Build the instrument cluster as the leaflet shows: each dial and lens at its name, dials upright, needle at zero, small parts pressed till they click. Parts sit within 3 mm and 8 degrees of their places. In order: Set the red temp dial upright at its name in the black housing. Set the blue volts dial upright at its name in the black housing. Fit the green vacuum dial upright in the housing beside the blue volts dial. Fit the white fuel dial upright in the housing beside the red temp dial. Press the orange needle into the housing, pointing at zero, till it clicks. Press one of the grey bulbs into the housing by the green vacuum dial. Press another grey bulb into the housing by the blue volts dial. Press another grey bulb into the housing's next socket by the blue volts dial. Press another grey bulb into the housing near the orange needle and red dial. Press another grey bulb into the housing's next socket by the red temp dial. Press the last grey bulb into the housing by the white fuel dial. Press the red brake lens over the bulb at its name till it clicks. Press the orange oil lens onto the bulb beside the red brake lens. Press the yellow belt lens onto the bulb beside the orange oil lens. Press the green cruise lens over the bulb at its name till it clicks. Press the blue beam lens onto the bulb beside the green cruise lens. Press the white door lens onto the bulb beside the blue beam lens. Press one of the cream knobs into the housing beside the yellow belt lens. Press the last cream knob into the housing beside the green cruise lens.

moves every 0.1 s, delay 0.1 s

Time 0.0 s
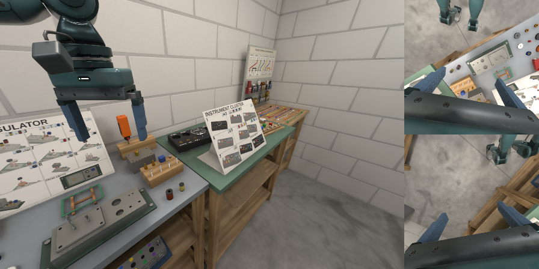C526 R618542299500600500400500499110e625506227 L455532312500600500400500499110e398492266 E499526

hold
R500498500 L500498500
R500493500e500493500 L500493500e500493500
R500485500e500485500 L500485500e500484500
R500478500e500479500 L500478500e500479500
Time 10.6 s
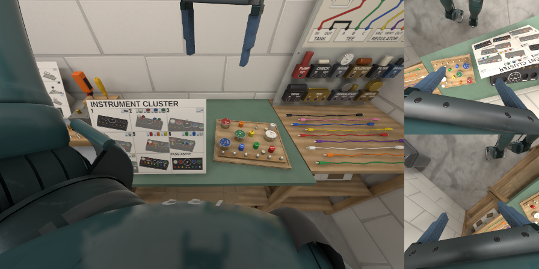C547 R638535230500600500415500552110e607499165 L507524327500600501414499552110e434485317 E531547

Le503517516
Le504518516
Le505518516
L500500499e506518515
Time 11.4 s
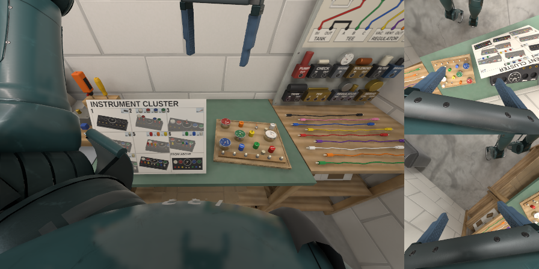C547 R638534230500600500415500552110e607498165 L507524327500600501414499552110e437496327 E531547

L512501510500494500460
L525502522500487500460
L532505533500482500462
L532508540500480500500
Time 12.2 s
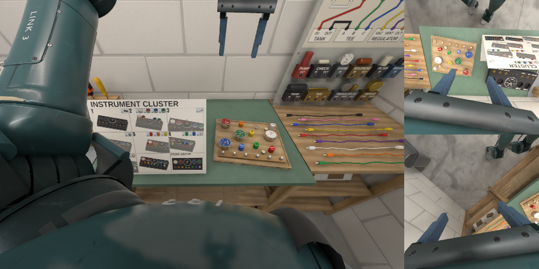C547 R638535230500600500415500552110e607499165 L523530349499600500401499515068e454497330 E531547

L506540538501479499500
L503544534501479499500
L500547528500478500500e504518508
L499549523500478500500e503518507
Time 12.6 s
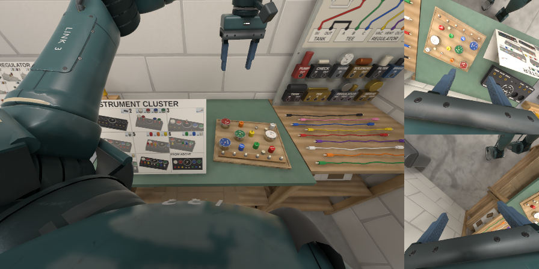C547 R638535230500600500415500552110e607499165 L527546365500600500401500483068e460505334 E531547

L498550519501479500500e500519507
L498553517501479500500e501522508
L497553514500479500500e501522507
L497553511500479500500e501523506
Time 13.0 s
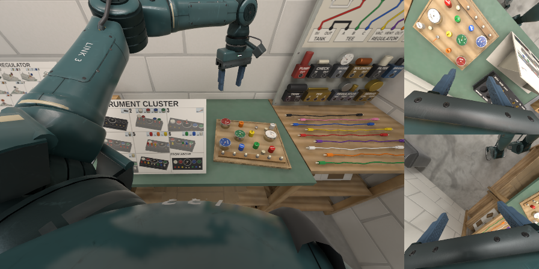C547 R638535230500600500415500552110e607499165 L526568374500600500412500453068e461513337 E531547

L498553509501479500500e502523505
L498554507501479500500e504524505
L498554505500479499500e504524504
L498554504500479499500e505524503
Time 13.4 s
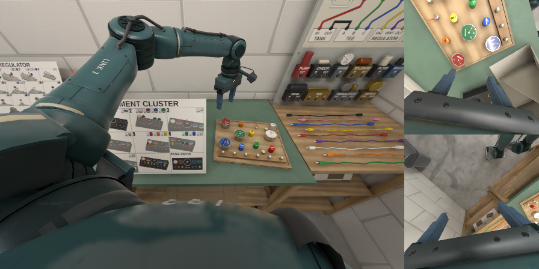C547 R638534230500600500415500552110e607498165 L525590378499600500431500428068e462523340 E531547

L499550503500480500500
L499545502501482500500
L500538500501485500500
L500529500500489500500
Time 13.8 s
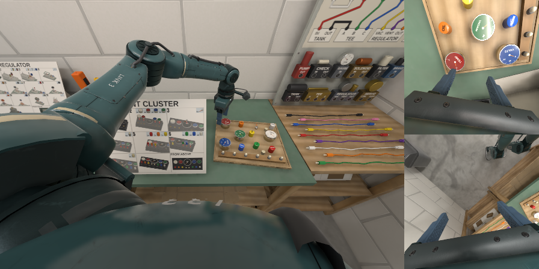C547 R638535230500600500415500552110e607498165 L525612379500600500455500411068e465534341 E531547

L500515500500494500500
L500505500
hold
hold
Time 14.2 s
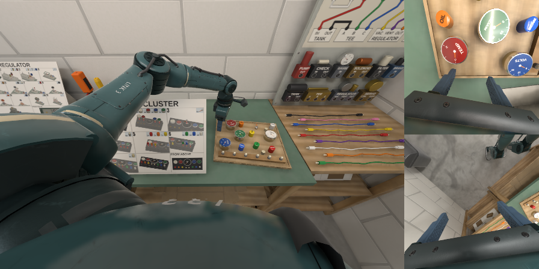C547 R638535230500600500415500552110e607499165 L525620379500600500465500406068e467539340 E531547

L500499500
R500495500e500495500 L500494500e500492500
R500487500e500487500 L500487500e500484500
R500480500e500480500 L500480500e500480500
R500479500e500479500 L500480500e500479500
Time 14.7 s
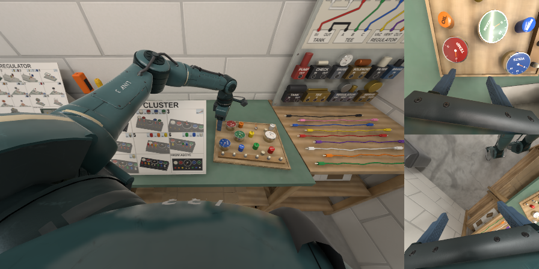C547 R638534230500600500415500552110e607498165 L525620379500600500465500406068e467538340 E531547

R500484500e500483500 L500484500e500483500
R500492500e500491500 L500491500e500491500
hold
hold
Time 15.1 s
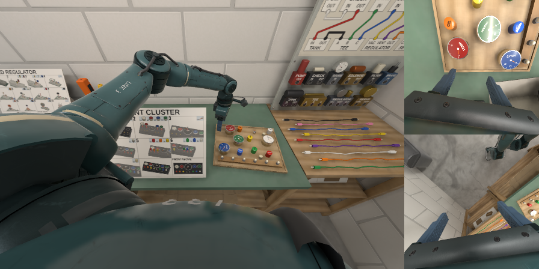C547 R638534230500600500415500552110e607498165 L525620379500600500465500406068e467538340 E531547

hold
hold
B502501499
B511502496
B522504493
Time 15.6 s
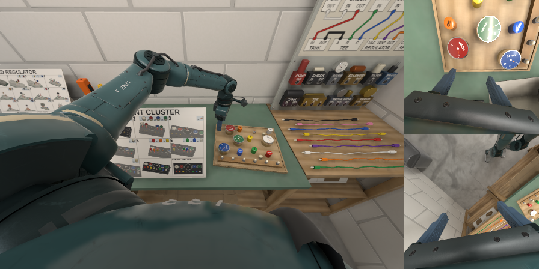C547 R638534230500600500415500552110e607498165 L525620379500600500465500406068e467538341 E531547

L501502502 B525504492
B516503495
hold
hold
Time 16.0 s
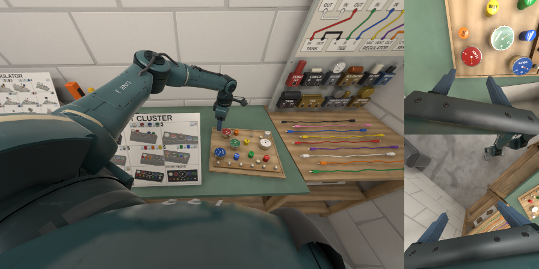C547 R638535230500600500415500552110e606498164 L525621379499600499465499406068e466538339 E531547

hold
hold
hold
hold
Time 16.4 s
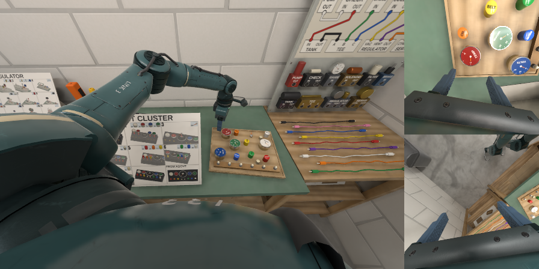C547 R638534230500600500415500552110e607498165 L525620379500600500465500406068e467538340 E531547

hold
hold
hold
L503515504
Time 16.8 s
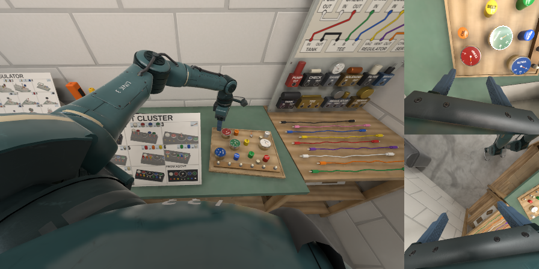C547 R638534230500600500415500552110e607498165 L525620379500600500465500406068e467538340 E531547

L505528507
L504524505
L502508502
hold
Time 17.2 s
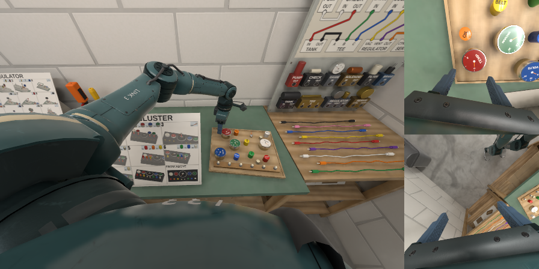C547 R638534230500600500415500552110e606498165 L526628381500600499465499406068e471544339 E531547

hold
L514500495500490500500
L525500491500482500500
L521500492500486500500
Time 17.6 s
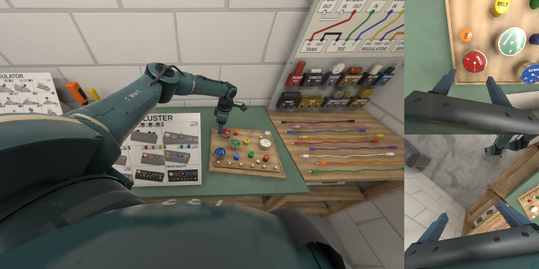C547 R638534230500600500415500552110e607498165 L528628381500600500470500404068e473545339 E531547

hold
L500500500
hold
L500501500
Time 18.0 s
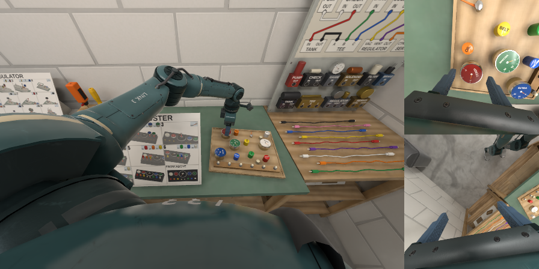C547 R638534230500600500415500552110e607498165 L534628379500600500483500402068e478546337 E531547

L500506500
L499513500
L499514500
L499510500
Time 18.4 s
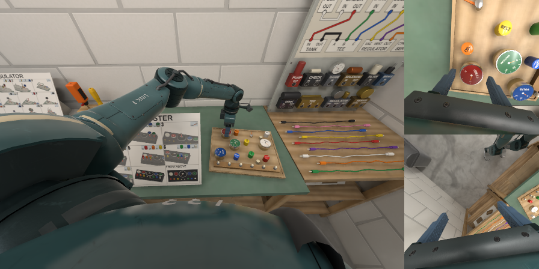C547 R638534230500600500415500552110e607498165 L533630379500600500482500402068e478547337 E531547

L500505500
L500503500
hold
hold
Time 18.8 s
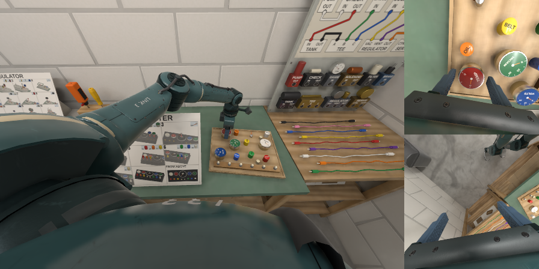C547 R638534230500600500415500552110e607498165 L533633379500600500482500402068e479550336 E531547

L500500500501500500460
L500500500501500500460
L500499501500500500460
L500499501500500500460
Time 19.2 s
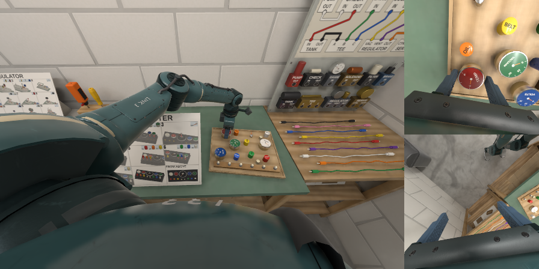C547 R638534230500600500415500552110e607498165 L533634379500600501482500402056e479549337 E531547

L500497500500500500490
L500481500500500500490e494484503
L499465500500500500490e490473506
L491461502500501500500e483472508
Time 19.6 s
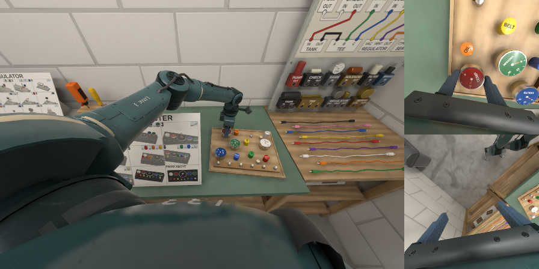C547 R638534230500600500415500552110e607498165 L533631379500600500482500402054e478547337 E531547

L480467503499503500500e474476508
L465474507499505500500e464480508
L454480508499506500500e454483506
L447486509500507500500e452485504
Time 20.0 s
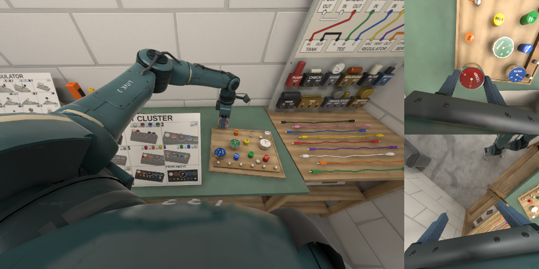C547 R638534230500600500415500552110e607498165 L525616380500600500478500402054e467536340 E531547

L446489510500507500500e453488500
L445492510500506500500e455493498
L445494510500506500500e458495496
L445495510500507500500
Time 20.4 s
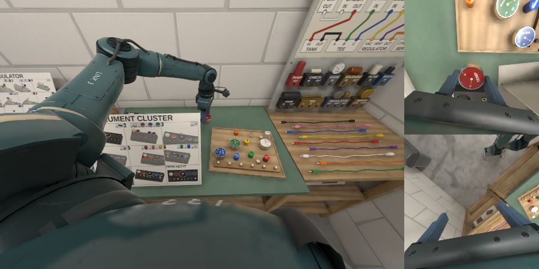C547 R638534230500600500415500552110e607498165 L502611384500600501469501405054e446531341 E531547

L445496510499507501500
L445497510499506501500
L445498510500506500500
L445499510501506500500e469500488
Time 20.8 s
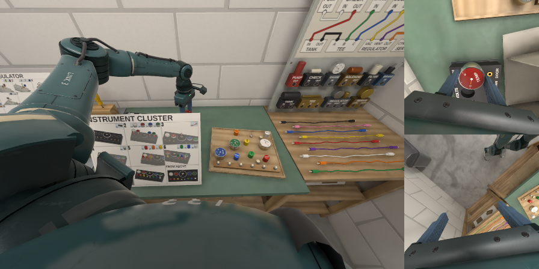C547 R638534230500600500415500552110e607498165 L479610389500600500459500409054e430531337 E531547

L445499510500506500500
L445500510500507501500
L445501510500507501500
L445502510500506500500
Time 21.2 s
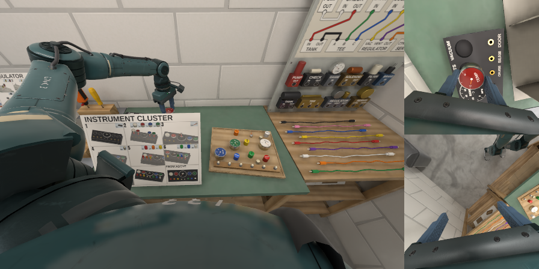C547 R638534230500600500415500552110e607498165 L455609393500600500451500413054e417532332 E531547

L444503510500506500500
L444505510500507500500e491504495
L446506510500507501500
L450507509501506501500
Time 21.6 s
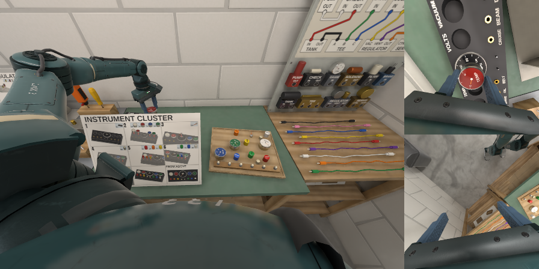C547 R638534230500600500415500552110e607498165 L432611397501600500443500418054e411535328 E531547

L455510507500505501500
L465514506500505500500
L477515505500504500500
L488510503501502501500
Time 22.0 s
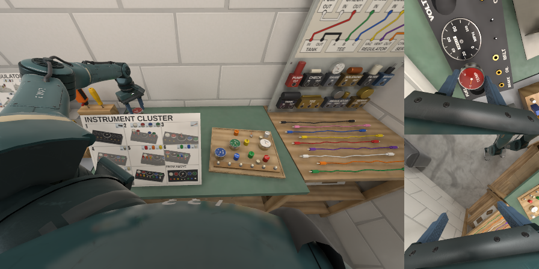C547 R638534230500600500415500552110e607498165 L413616400501600500436501423054e412539329 E531547

L497503501
hold
hold
L502500502499500499500
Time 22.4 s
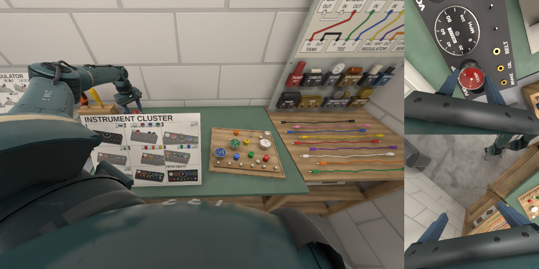C547 R638534230500600500415500552110e607498165 L410619401500600501435501424054e412541329 E531547

L503502504
L503508503499500499500
L501514501
L501515500
